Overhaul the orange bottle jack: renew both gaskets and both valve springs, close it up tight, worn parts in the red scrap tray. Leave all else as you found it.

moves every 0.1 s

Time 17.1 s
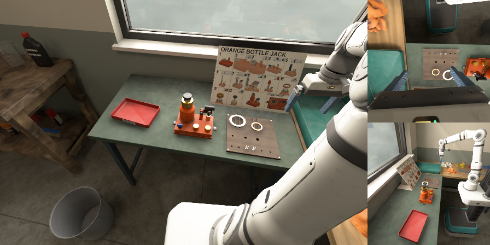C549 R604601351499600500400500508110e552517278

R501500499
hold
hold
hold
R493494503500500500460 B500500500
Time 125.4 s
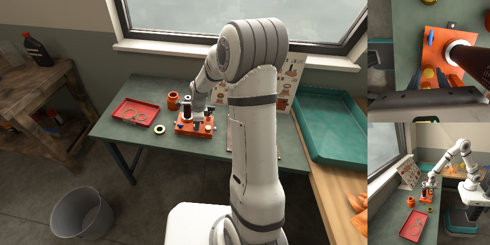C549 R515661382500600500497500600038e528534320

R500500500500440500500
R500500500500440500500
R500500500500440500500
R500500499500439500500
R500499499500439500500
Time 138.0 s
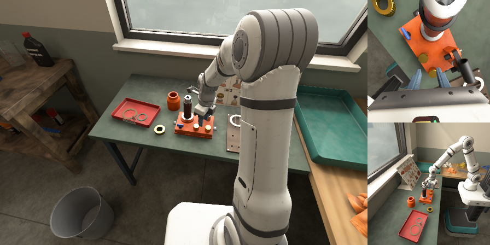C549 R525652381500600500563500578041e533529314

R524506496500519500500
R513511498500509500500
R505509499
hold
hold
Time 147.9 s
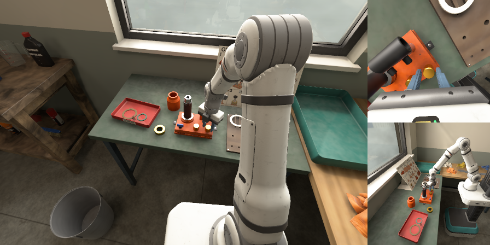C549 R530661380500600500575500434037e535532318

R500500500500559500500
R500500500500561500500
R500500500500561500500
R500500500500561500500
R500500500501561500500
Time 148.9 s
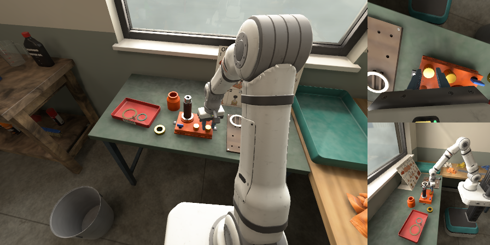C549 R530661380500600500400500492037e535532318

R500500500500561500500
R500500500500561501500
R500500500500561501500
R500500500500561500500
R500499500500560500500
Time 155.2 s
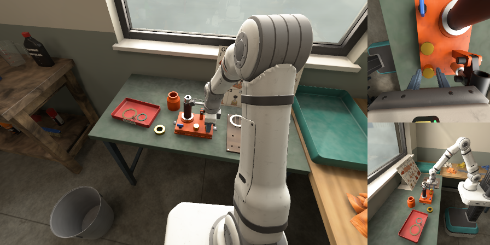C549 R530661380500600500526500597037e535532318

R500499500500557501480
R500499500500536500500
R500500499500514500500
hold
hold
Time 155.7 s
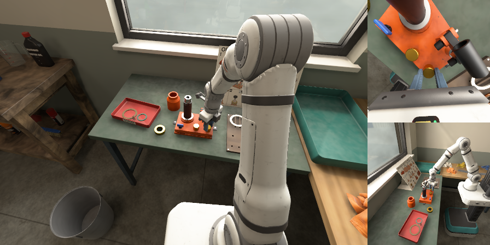C549 R530661379500600500573500569029e536532318

hold
hold
R500500500500475500500
R500500500500450499500
R500500500500440499500
R500500500500440500500
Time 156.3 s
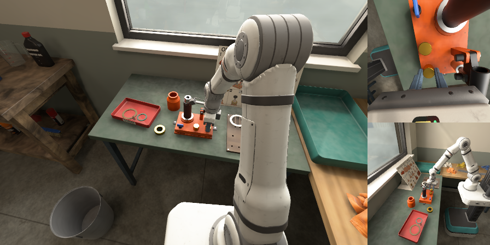C549 R530661379500600500512500599029e535532318

R500500500500439500500
R500500500500439500500
R500500500500439500500
R500500500500439500500
R500500501500439500500
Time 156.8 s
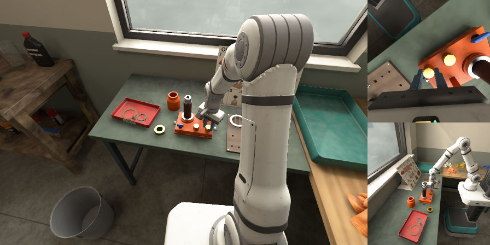C549 R530661379500600500416500554029e535532318

R500500501500439500500
R500500501500439500500
R500500501500440499500
R500500501500440499500
R500500501500439500500
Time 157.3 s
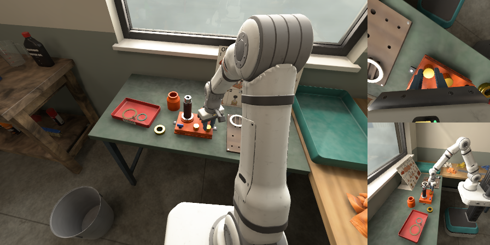C549 R530661380500600499414499448029e535532318

R500500501500439500500
R500500500501439500500
R500500500501439500500
R500500500500439499500
R500500500500439499500
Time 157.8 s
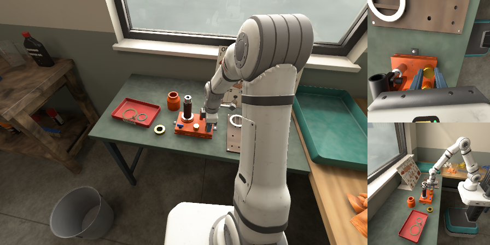C549 R530661379500600499510499400029e535532318

R500500500500439500500
R500499500500439500500
R500498500500439500500
R500497500500439500500
R500496500500443500500
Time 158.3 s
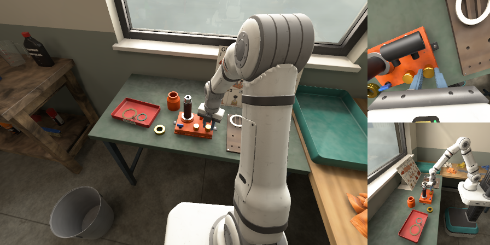C549 R530660379500600500594500465029e535532318

R500497500500464500500
R500499500500487500500
hold
R500500500
R500498500
R500490500
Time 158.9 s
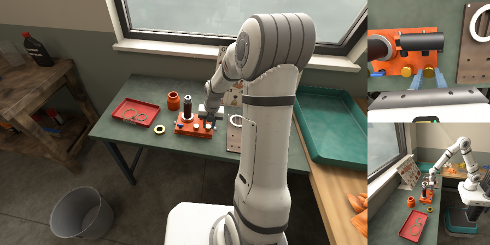C549 R530659379500600500599500486029e535532317

R500481499
R499478494500504500500
R497481488500511500500
R495493477500521500500
R494506469500529500500
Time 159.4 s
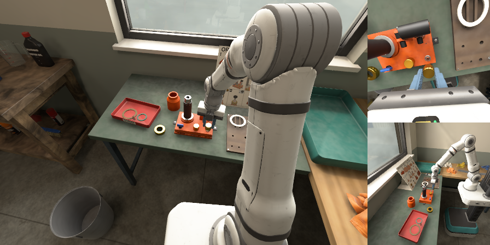C549 R529652373500600500593500464029e535527309

R493520469500534500500
R494529475500535500500
R496534484499529500500
R499533492499521501500
R500526498500512501500
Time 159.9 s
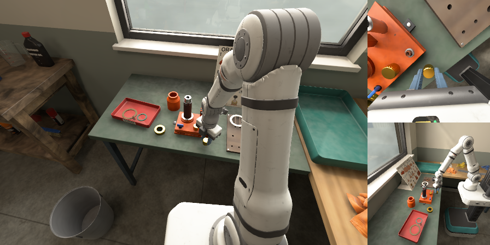C549 R527668363500600499564500423029e533529313

R500518500501504500510
R500509500500500500509
R500503500500500500500
hold
hold
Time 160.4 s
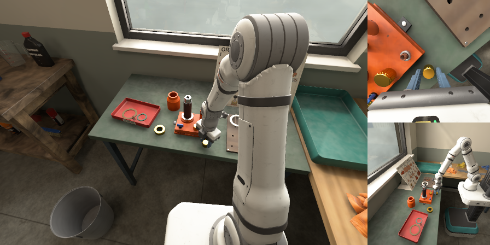C549 R527671363500600500563500422038e533532317

R500500500
hold
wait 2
R500488500
R500476500
R501466503500504500500
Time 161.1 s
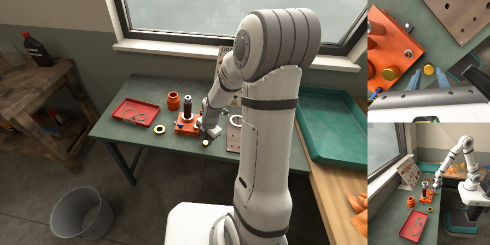C549 R527665363500600500562500422038e533529313

R502463508500510500486
R504470518500525500500
R506480525500540500500
R507491530499547500500
R506500529500545500500
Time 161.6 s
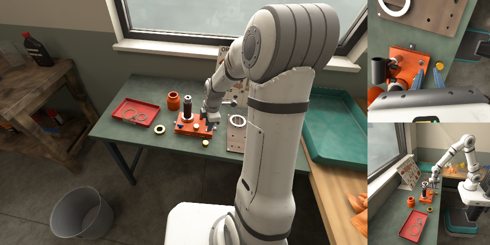C549 R529653375500600500507500400024e535527310

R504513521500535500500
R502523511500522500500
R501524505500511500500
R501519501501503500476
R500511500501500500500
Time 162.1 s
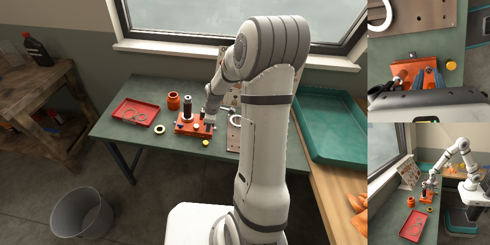C549 R530663380500600500478500402024e535533319

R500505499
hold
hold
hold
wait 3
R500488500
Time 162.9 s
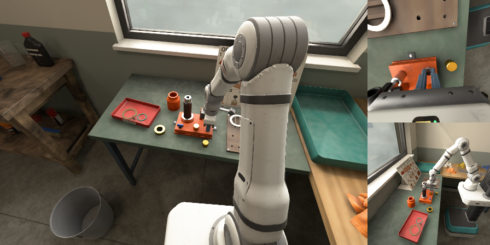C549 R530664380500600500478500402010e535533320

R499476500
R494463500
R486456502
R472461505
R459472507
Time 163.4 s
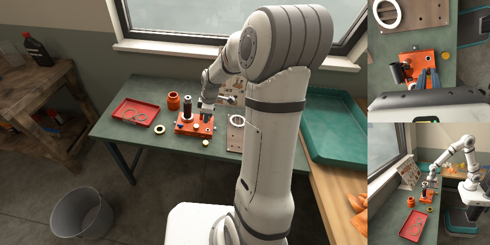C549 R524646381500600500478500402011e533527310

R450485509499502500500
R447493511500504500500
R446499512500508501500
R446503512500512501500
R446506513500515501500
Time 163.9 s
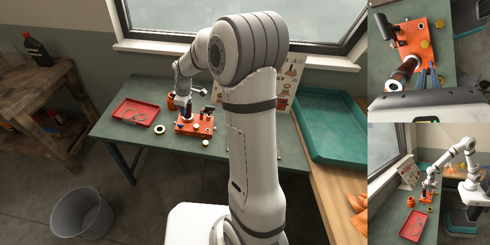C549 R496642386500600500467500406010e522531314

R446507514500517500500
R447507515501517500500
R448508516501517501500
R448508518500517501500
R449509519500516501500
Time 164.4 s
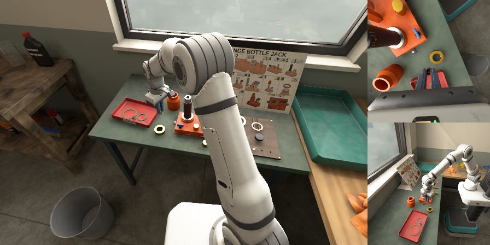C549 R468646395500600500439500421010e507543323

R449510519500514501500
R450510520501511501500
R450511521501506500500
R451514522500502500500
R452518522
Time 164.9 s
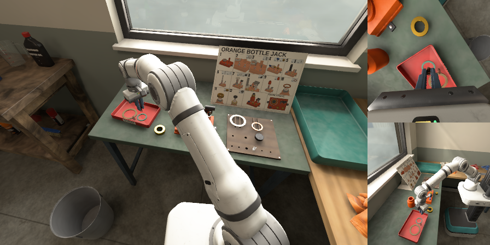C549 R443651404501600500427500431010e491564333

R456521522
R464527518
R475531513
R487527507
R495519503
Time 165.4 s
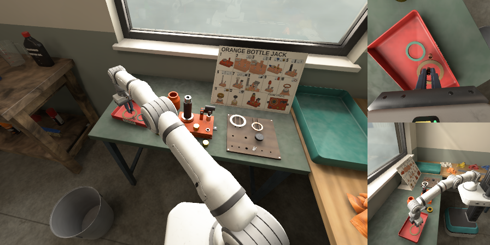C549 R424667413501600499427500431010e481596340

R500509501
R500503500
hold
hold
R501500500500500500510
R501500500500500500509
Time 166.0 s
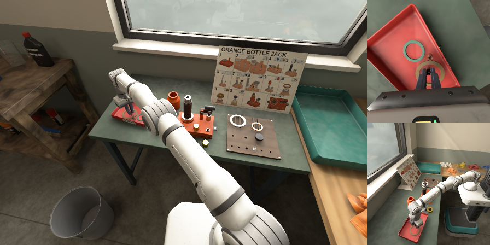C549 R424669413500600500427500431010e480597341

hold
hold
hold
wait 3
R500488500
R501475499
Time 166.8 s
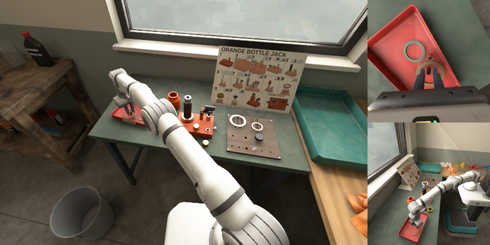C549 R424668413500600500427500431019e480597341

R506462497500498500500
R514455495500496500500
R525455491500494500500
R534461487500492500500
R542469484500490500500
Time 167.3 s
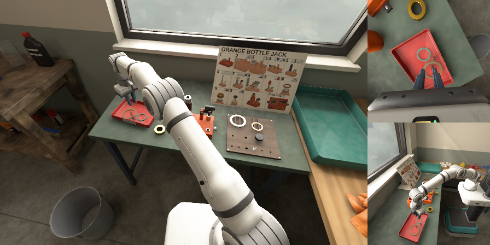C549 R434647410500600500433500425019e488572336

R547477483500489500500
R549484482500489500500
R551489481500489499500
R551493481499489499500
R551495481499489499500
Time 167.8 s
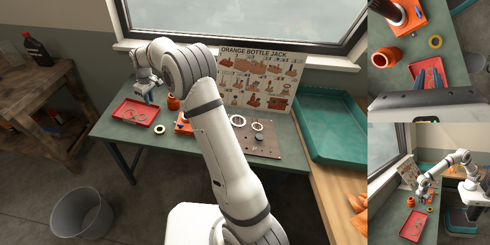C549 R460638401500600500450500413019e504546325

R552497482500490500500
R552498481500490500500
R552500481500490499500
R551501481499490499500
R551501481499493499500
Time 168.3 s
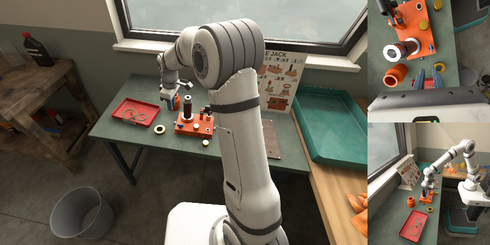C549 R485638392500600500466500406019e519533315

R552501482500496500500
R552501481500498500500
R551501481500499499505
R551502482
R552502482
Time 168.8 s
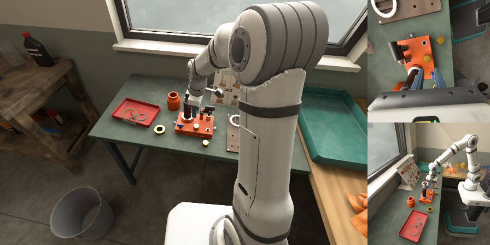C549 R515638381500600500472500404024e531525306

R552502481
R551503481
R551504481
R552504482
R552505481
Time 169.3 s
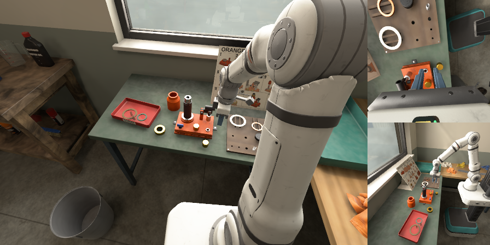C549 R543640371499600500471500404024e541522299

R551507481
R551509482
R550512482
R549516483
R547521483
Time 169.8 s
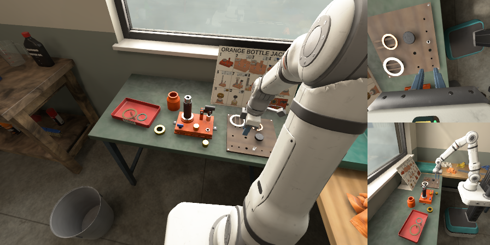C549 R570646361499600500471500404024e551522297

R540528486
R531533489
R518532494
R508525498
R502514500
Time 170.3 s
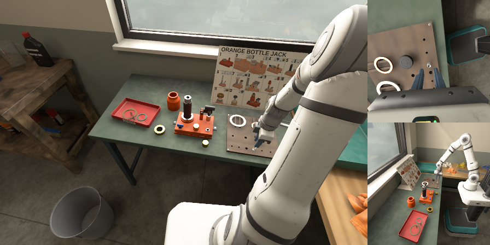C549 R584661356500600500471500404024e561527305

hold
hold
hold
hold
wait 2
R501509499
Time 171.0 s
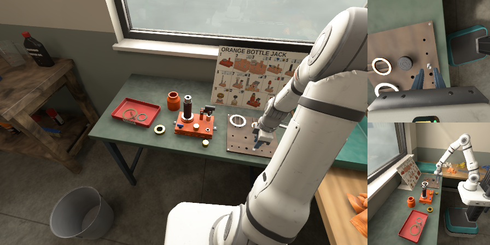C549 R584662356500600500471500404024e561528306

R502517498
R502519499
R501515500500500500476
R500509499
R500504500
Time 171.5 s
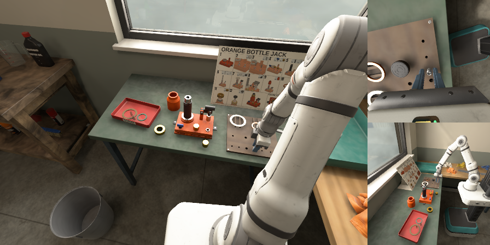C549 R585670355500600500471500404017e564532312

hold
hold
hold
hold
hold
R500488500
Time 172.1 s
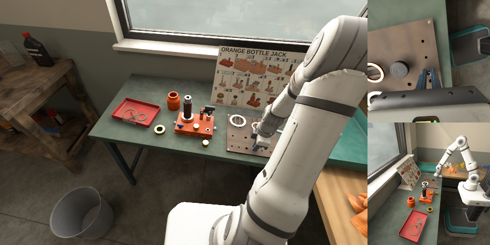C549 R585670355500600500471500404010e564532312

R498475501500500500500
R491465503
R482462507500499500500
R468469513499493498500
R457479518499484495500
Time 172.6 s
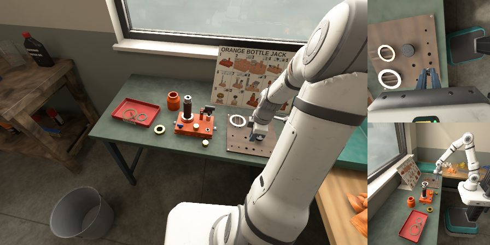C549 R574653360503600499478500402010e555524302

R452489521499473490500
R451494522500463487500
R450496523502459486500
R450498524503461487500
R449500523503473492500
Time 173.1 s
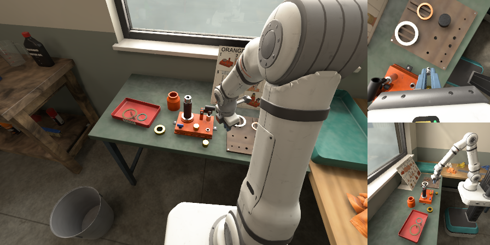C549 R548651372524597510543499410010e539524304

R449502522502486497500
R455508519
R464514515
R479518509
R492519503
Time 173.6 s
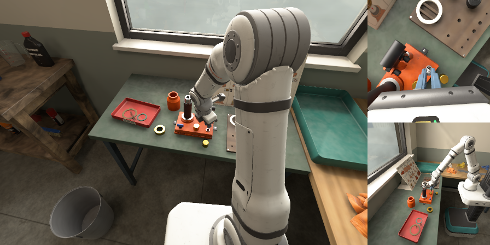C549 R530656379524596513549500413010e529529312

R499514500
R500507500
R500502500499500501500
R499501499498500503500
R500501499496500507500
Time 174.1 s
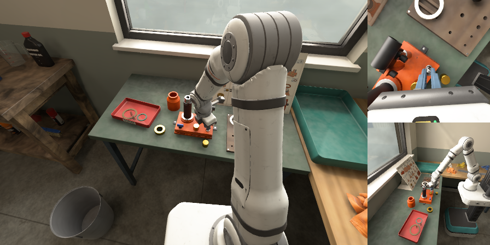C549 R529660379522597512549500413010e529531315

R501501500495500510500
R502502500494500512500
R502502501493500512500
R502502502494500510500
R501502501497499506500
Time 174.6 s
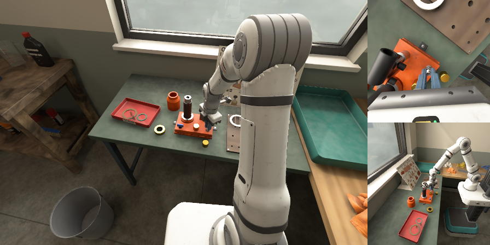C549 R530661379501600500549500413010e535532318

R501501500499499503500
hold
R500500500
hold
R500501500
